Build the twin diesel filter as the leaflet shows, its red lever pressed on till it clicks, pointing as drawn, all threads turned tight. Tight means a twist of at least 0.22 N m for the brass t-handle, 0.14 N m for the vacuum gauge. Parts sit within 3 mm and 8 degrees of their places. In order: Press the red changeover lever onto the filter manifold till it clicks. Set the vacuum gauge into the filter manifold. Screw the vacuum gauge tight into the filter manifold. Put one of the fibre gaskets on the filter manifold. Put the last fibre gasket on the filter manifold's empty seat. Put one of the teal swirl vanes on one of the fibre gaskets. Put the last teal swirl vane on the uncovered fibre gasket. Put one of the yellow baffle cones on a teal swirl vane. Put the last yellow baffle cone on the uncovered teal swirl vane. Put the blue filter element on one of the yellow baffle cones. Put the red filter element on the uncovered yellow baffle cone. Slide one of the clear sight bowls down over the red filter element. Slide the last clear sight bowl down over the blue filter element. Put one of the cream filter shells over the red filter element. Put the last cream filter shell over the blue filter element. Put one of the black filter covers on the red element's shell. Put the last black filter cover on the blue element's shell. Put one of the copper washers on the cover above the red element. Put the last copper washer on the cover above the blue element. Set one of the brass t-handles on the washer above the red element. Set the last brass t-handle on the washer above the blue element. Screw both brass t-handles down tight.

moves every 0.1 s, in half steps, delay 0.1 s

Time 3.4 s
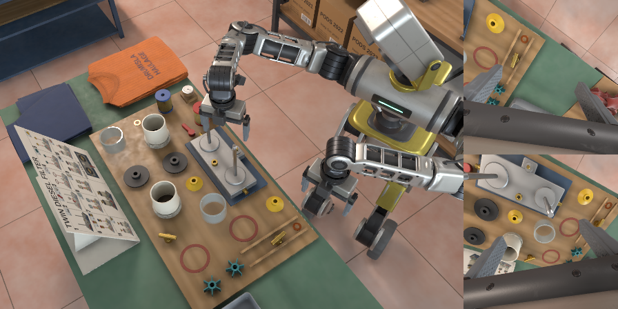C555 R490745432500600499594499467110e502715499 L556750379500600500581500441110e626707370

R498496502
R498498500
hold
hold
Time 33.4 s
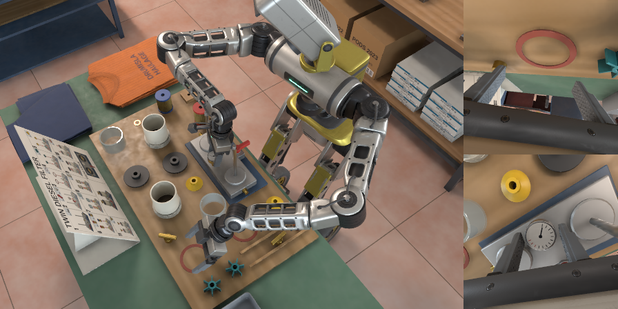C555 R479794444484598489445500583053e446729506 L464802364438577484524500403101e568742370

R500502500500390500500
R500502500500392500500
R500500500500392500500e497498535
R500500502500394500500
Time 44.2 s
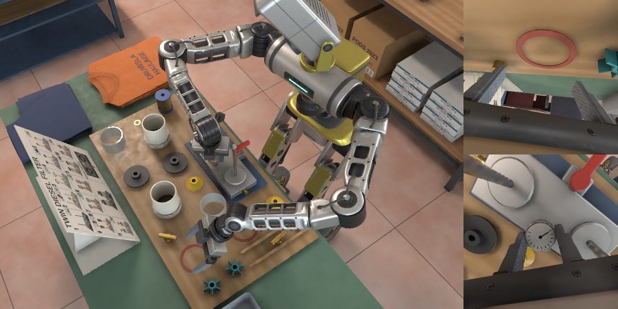C555 R479795444506598518595500468042e447732500 L464802364438577484524500403101e568741370

R500500500500608500500e492498531
R500500500500608500500
R500500500500610500500
R500500500500610500500
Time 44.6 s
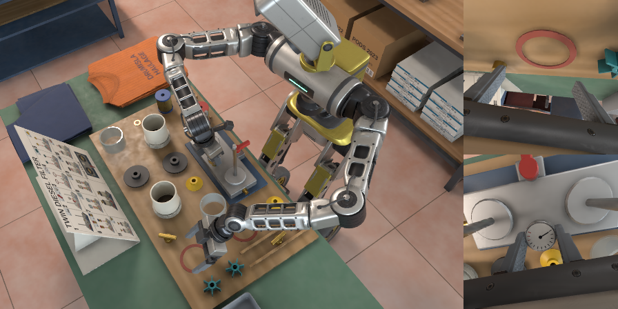C555 R479795444518598506532500405042e445732508 L464802364438577484524500403101e568741370

R500500500500608500500e495494537
R500500500500608500500
R498500500500602500500
R500500502500560502500
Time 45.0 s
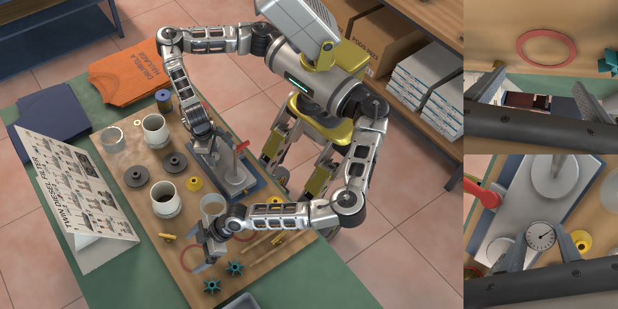C555 R479795444517598491455500411042e444731515 L464802364438577484524500403101e568741370

R500500502502516502500
hold
hold
R501500504502510500500
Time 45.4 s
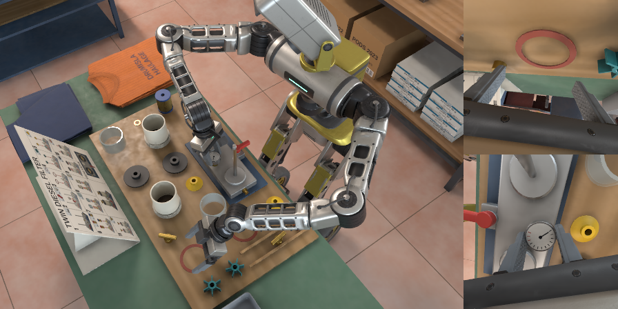C555 R479795444516598490448500414042e444731516 L464802364438577484524500403101e568741370

R501500504500524500500
R501500504500528502500e501488506
R501500504502526502500
R501500504502518500500
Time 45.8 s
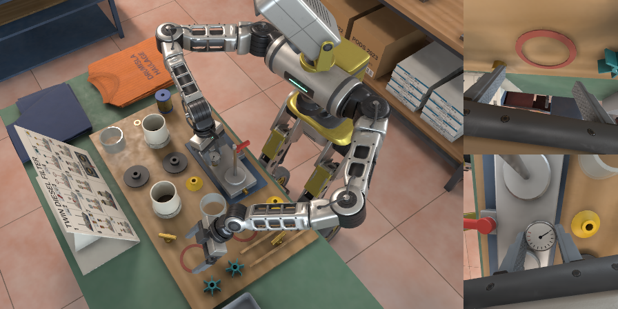C555 R479795444513598488434500425042e444729516 L464802364438577484524500403101e568742370

hold
hold
R501500504502498500511
hold
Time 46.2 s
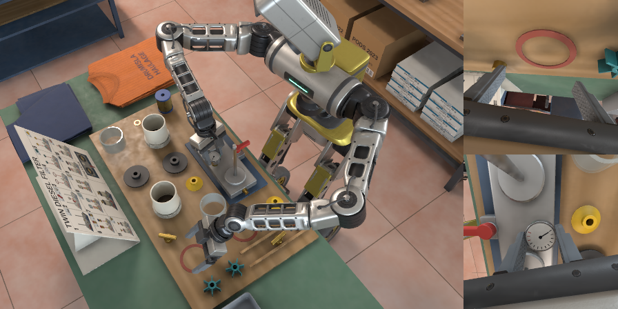C555 R479795444513598487431500428042e444729517 L464802364438577484524500403101e568741370

R500500502500500500500
hold
R500500498500496500500
R500500500500476500500
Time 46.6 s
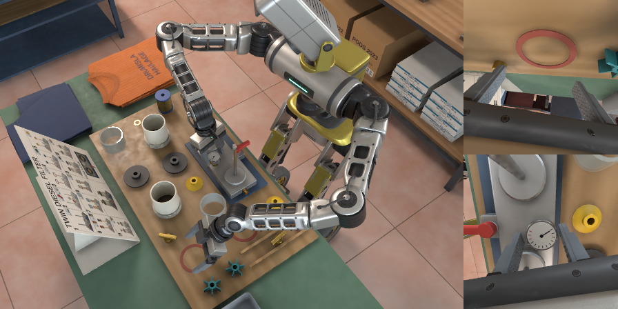C555 R479795444514598488434500425053e444729517 L464802364438577484524500403101e568741370

R500500500500450500500
R500500500502420500500
R500500500502398500500
R500500500500388500500e505502463
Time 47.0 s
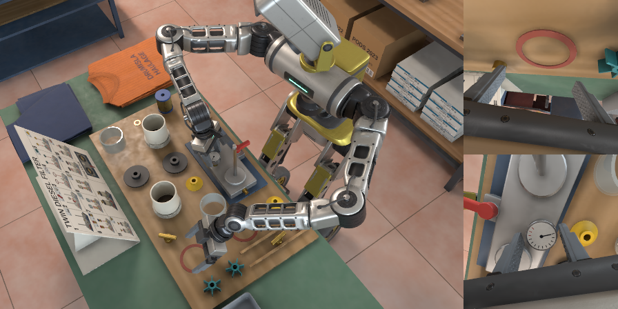C555 R479795444518598499490501400053e445731513 L464802364438577484525500403101e568741370

R502500500500384498500
R500500500502384498500
R500500500502384500500
R500500500500384500500e509494462
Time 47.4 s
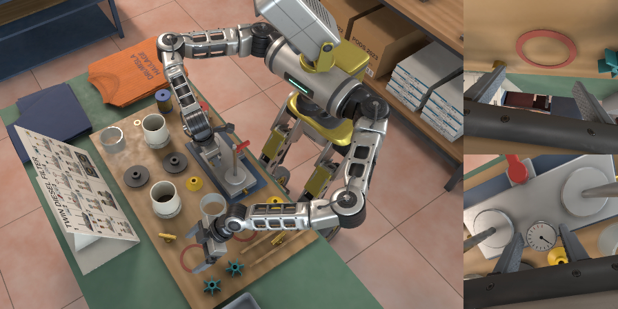C555 R479795444514598513561501421053e446732504 L464802364438577484524500403101e568742370

R500500500500384500500
R500500500500386500500
R500502500502386498500
R500500500502384498500e506492483
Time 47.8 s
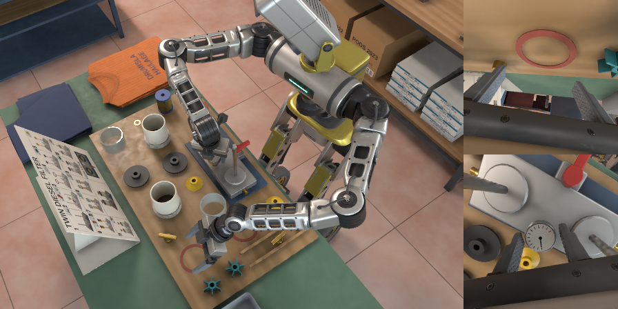C555 R479795444499598520600500506053e448732498 L464802364438577484524500403101e568742370

R500500500500384500500
R500500500500386500500
R500500500502390500500
R500500500502410500500e499492504
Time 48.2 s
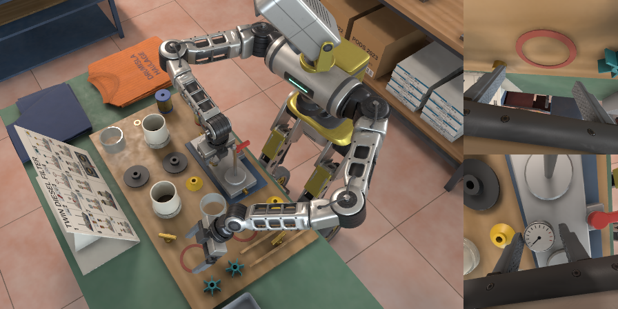C555 R479795444485598514570500572053e449731497 L464802364438577484524500403101e568741370

R500500500500434500481
R500500500500464498500
hold
hold
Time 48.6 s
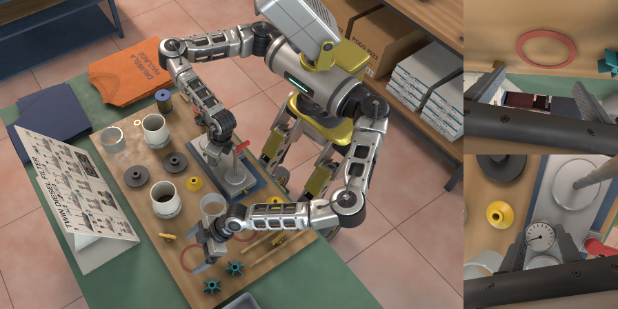C555 R479795444482598509544500590043e448730498 L464802364438577484524500403101e568741370

R502500502502500500500
hold
R502500502502504500500
R502500502500524500500
R502500502500548500500
R502500502500578500500e503504492
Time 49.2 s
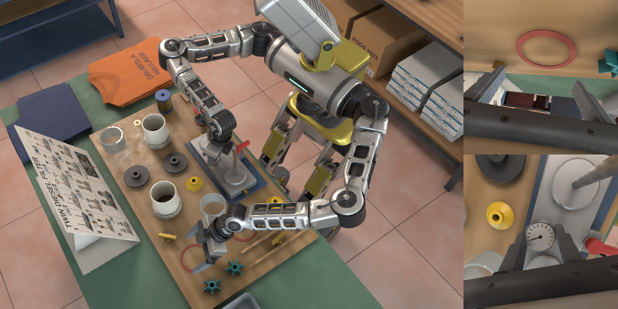C555 R479795444483598512558500581043e449730497 L464802364438577484524500403101e568741370

R502500502500602500500
R502500502500612500500e500502500
R502500502498612500500
R502500502498614500500
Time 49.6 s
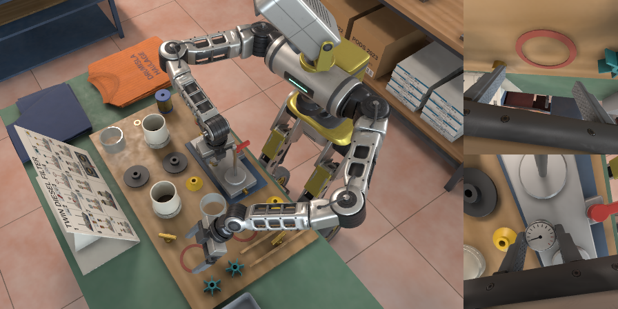C555 R479795444494598519596500527043e448731497 L464802364438577484524500403101e568741370

R502500502500614502500
R502500502500614502500e493500523
R502500502500614502500
R500500502500614500500
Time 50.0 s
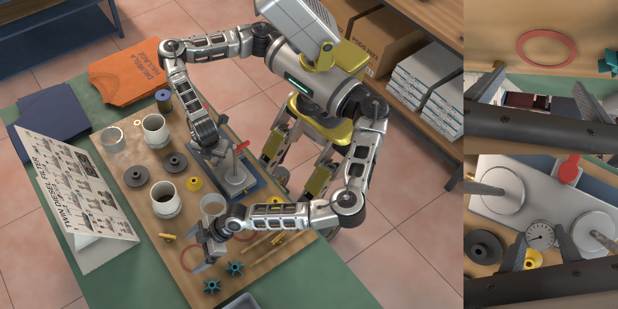C555 R479795444511598515579501439043e447732502 L464802364438577484524500403101e568741370

R500500502500608500500e492500533
R500500502502590500500
R500500502502566500500
R500500502500538500500
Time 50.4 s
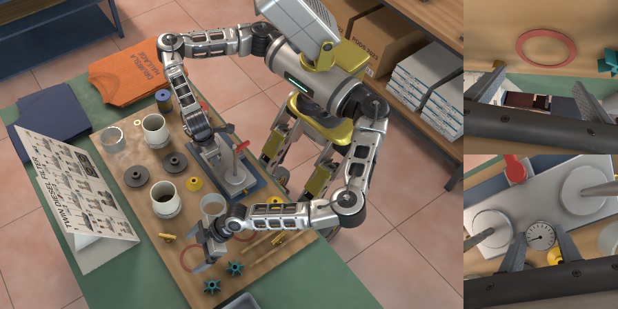C555 R479795444518598506527501404043e445732508 L464802364438577484524500403101e568741370

R498500502500516500500
hold
hold
R498500500502504502511
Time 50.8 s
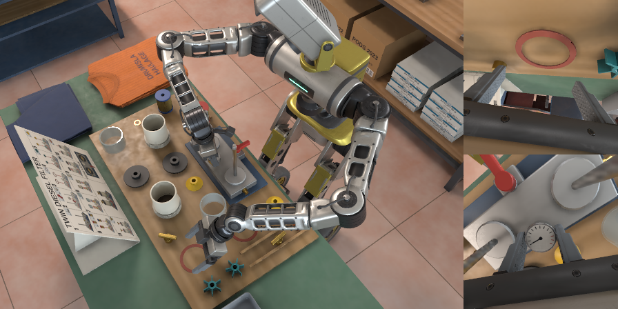C555 R479795444518598504522500402042e445732509 L464802364438577484524500403101e568741370

hold
hold
R498500500500502500500
R500492500 L500506500
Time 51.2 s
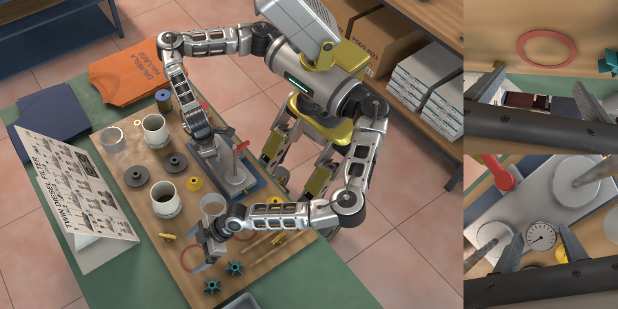C555 R479795444518598505520501402054e445732509 L464802364438577484524500403101e568741370

R502478500 L500516500
R496458501 L500530500
R484442502 L500538500500500502500
R459442510e501472520 L500536500
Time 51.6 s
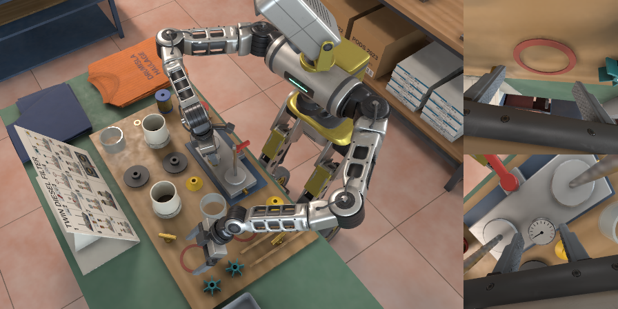C555 R478787444518598505520501402054e445729510 L464808364437576484524500403101e567744371

R430456518e499476536 L500526500
R408468533 L500512500500500500484
R394470551
R399468570
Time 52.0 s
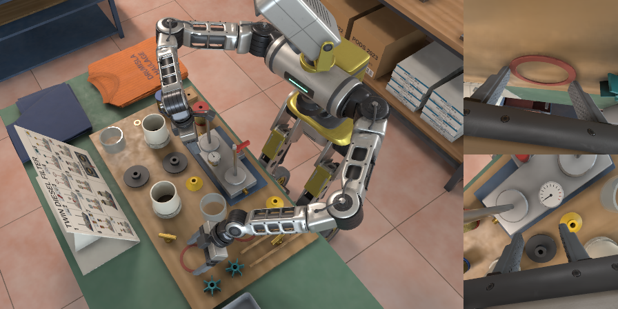C555 R456778453518598505520501402054e445726521 L464811364437576484524500403088e567746371

R413466589
R436466606
R459464617
R482470618e531500605 L500498500
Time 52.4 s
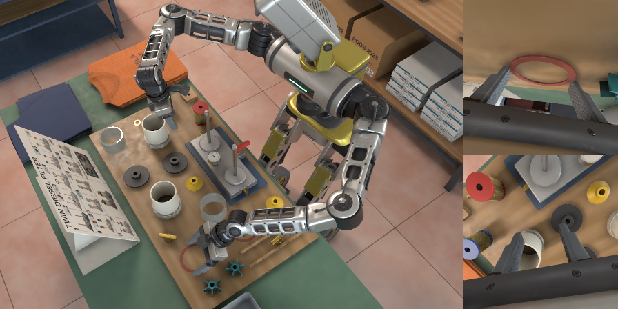C555 R444771473518598504520501402054e447727541 L464811364437576484524500403088e567746371

R499482609 L502484502
R510494587 L506460513
R510500559 L515436532500502500500
R506502531e511506519 L526422555500504500500e527450488
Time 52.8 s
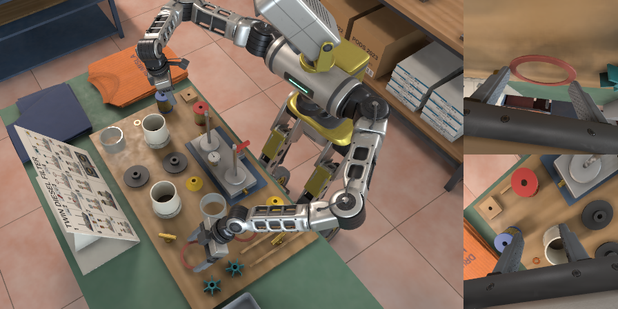C555 R445769493518598504520501402054e454729558 L466801369437576485524500403088e569742370

R504500512 L534414572500506500500
L538412584500508498500
L540408585500508498500
L540408583502506500500
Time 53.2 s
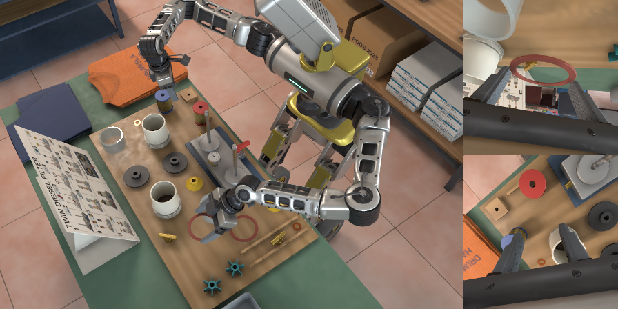C555 R445769493518598505520501402054e454729559 L473784384437576487519500402088e576731368

L538408584502506500500
L538408586500506500500
L538406586500506498500
L537410582500506498500
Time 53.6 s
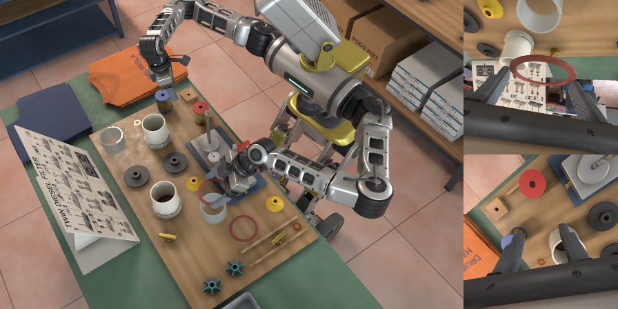C555 R445769493518598505520501402054e454729559 L482761404436576490515500401088e578721369

L535414576502508500500
L534436572502506500500e496450517
L534468572500506500500
L532504572500506500500
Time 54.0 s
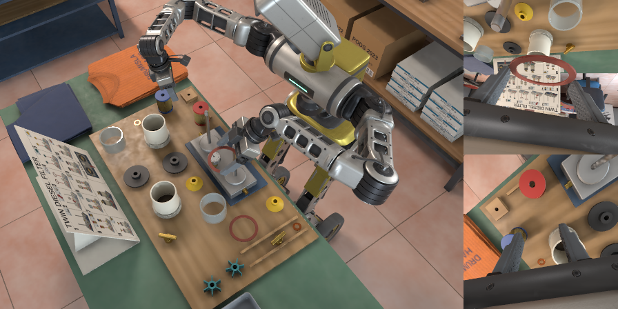C555 R445769493518598505520501402054e454729559 L489750418435576493511500401088e577711372

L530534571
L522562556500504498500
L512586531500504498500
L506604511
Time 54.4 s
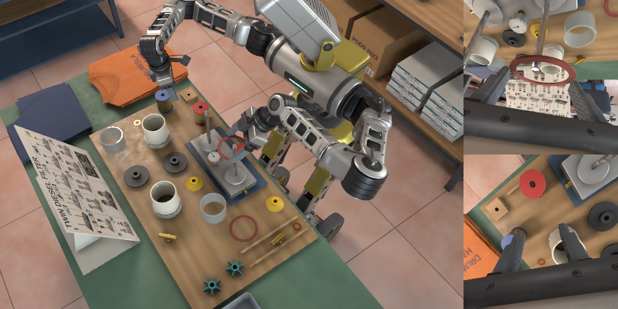C555 R445769493518598505520501402054e454729559 L493762429436577495508500400088e570714373

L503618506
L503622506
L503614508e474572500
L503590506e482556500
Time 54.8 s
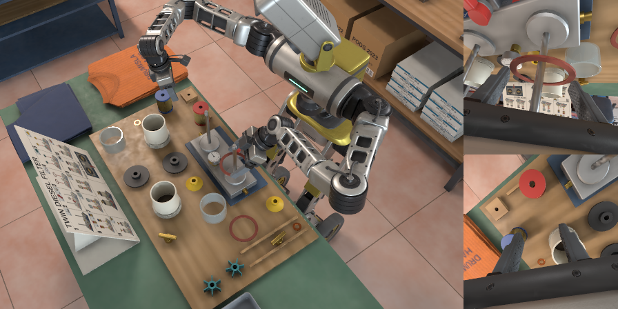C555 R445769493518598505520501402054e454729559 L494790431436577495508500400085e564729372

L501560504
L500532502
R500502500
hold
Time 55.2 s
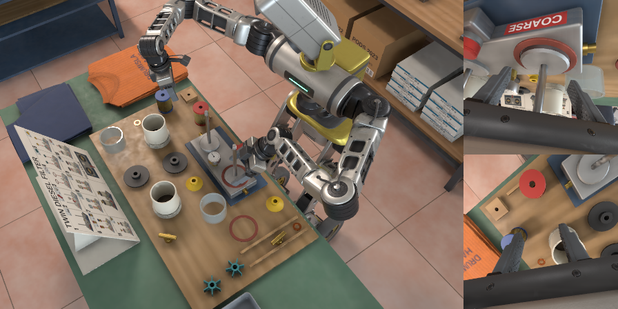C555 R445769493518598505520501402054e454729559 L494796431436577495508500400085e562735373

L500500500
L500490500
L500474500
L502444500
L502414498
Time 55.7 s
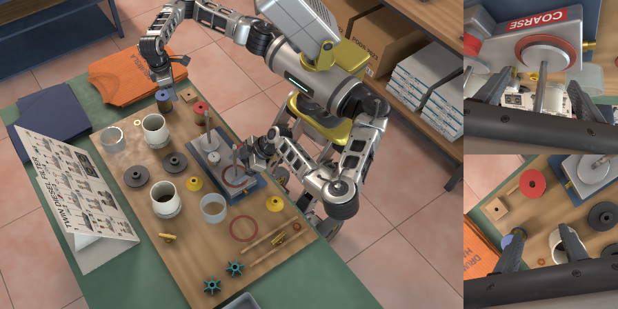C555 R445769493518598505520501402054e454729559 L494790431436577495508500400085e563731372

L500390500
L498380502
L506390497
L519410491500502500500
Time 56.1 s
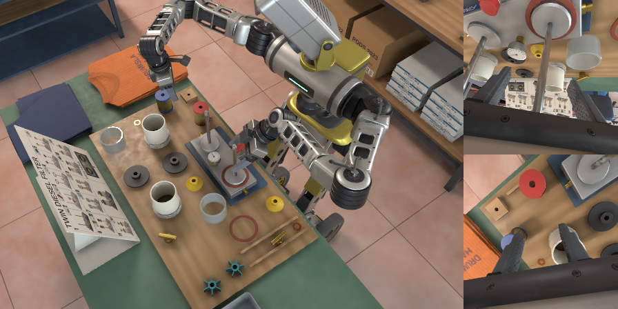C555 R445769493518598505520501402054e454729559 L495766431436577495508500400085e568715373

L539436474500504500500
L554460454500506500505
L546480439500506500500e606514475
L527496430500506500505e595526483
